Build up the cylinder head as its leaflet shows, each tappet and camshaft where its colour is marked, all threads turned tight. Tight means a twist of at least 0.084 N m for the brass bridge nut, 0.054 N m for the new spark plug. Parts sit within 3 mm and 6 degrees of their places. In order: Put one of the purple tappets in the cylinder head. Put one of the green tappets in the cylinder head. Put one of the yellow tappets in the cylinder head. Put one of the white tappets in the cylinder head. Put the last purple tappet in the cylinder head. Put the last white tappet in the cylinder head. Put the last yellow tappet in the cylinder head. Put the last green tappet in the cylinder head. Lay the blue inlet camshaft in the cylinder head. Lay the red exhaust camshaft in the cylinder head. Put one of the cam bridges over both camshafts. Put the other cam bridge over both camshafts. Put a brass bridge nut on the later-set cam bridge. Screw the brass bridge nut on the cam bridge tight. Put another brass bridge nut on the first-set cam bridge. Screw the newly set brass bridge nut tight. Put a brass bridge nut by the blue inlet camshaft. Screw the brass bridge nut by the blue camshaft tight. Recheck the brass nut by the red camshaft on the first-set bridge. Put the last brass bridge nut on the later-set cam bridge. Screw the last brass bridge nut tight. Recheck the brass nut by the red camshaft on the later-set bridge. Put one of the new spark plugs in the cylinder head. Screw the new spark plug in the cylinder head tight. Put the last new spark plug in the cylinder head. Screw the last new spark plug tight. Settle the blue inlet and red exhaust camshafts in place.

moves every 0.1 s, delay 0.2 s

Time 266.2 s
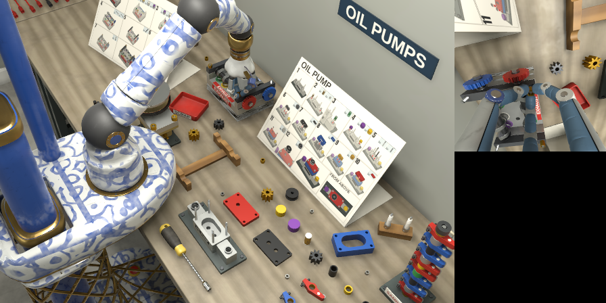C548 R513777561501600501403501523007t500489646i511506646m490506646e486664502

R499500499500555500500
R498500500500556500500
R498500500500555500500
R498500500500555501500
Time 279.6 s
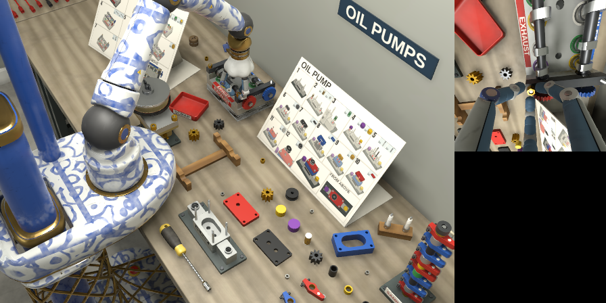C548 R513777561500600500600500504020t500482647i516510647m484509647e465663518

R500500499500446500500
R500500500500446500500
R500500500500446500500
R500500500500445500500
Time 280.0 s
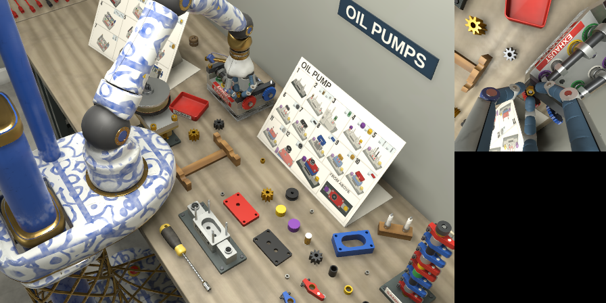C548 R513777561501600500563499577020t500482647i516510647m484509647e471661513

R500500500500445501500
R500500500500445501500
R500500500500446500500
R500500500500446500500
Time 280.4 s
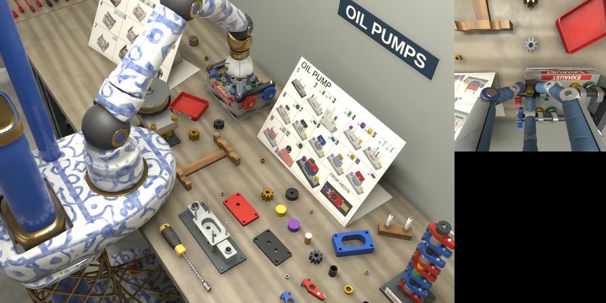C548 R513777561500600501484499599020t500482647i516510647m484509647e477662509

R500500499500445500500
R500500499500445500500
R499500500500446500500
R499500500500446500500
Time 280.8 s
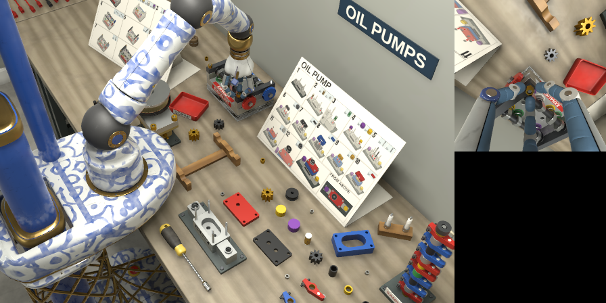C548 R513777561500600500416500554020t500482647i516510647m484509647e483663504

R500500500500448500500
R500501500500457500500
R500501500500469500500
R500501500500481500500
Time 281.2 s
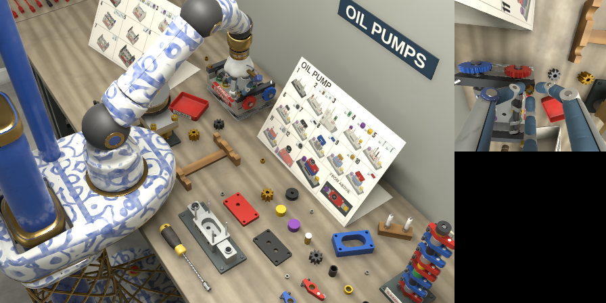C548 R512777561500600500403500475020t500482647i516510647m484509647e489666500

R500501500500490500500
R500500500500496500500
hold
hold
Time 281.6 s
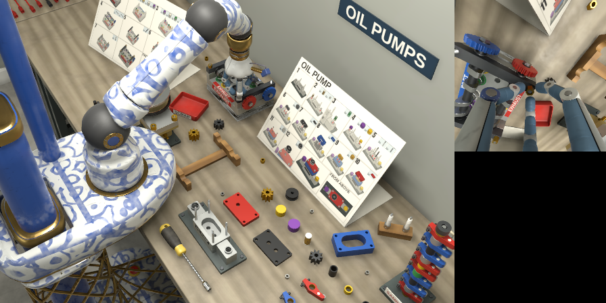C548 R512777561501600500417501444020t500482647i516510647m484509647e491667498

R500500500500500500500t500506500i496497500m504498500
R500500500500499500500
R500499500500498500500t500506500i496497500m504498500
R500499500500498500500t500502500i495497500m504497500
Rt500501499m504497500
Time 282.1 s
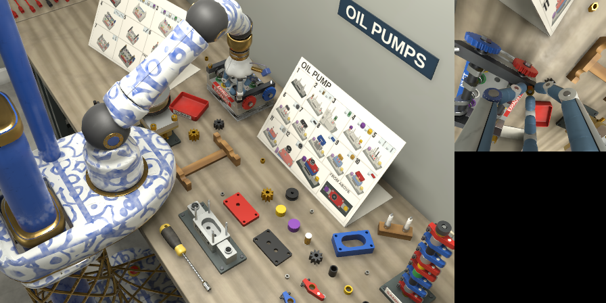C548 R512777561501600500418501443014t500486647i514508647m486508647e491667498

R500500499500503500500i499500500m504497500
R500500500500513500500t500505498i496498498m504498498
R500500500500525500500t500510496i490494494m509495494
R500500500500539500500t500512494i487493492m512494492
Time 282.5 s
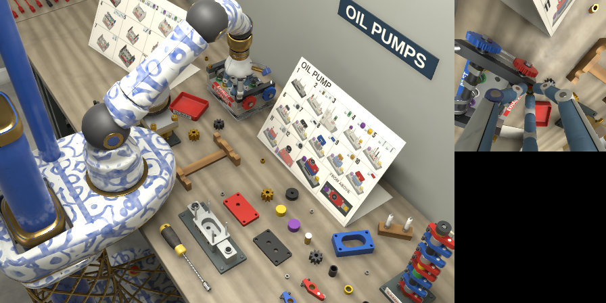C548 R512777561501600500418501443010t500486647i512507648m489506648e491667498

R500500499500550500500t500512494i486492492m512492492
R500499499500555500500t500513494i486492491m513492492
R499499499500555500500t500513493i484491490m515490490
R499499499500555500500t500514493
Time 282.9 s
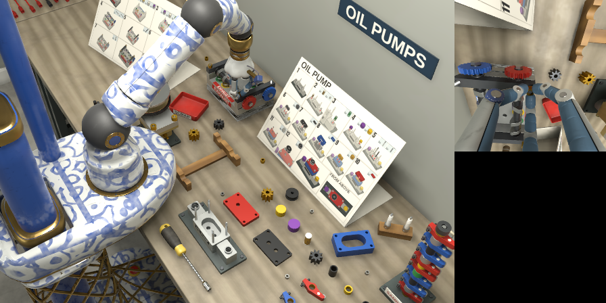C548 R513777561500600500400500496008t500488647i511506647m490506646e487665501

R499499500500555500500
R500499500500555500500m516490489
R499499499500556500500e483496513
R499499499500556500500
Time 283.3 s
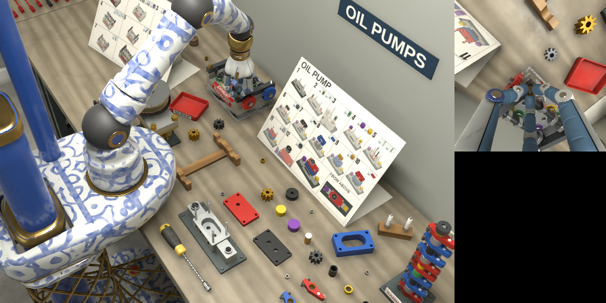C548 R513778561500600501431500572007t500488647i510506646m490506646e482663505

R499499500499555500500
R499499500499555500500
R499499500500555500500
R499499500500556500500
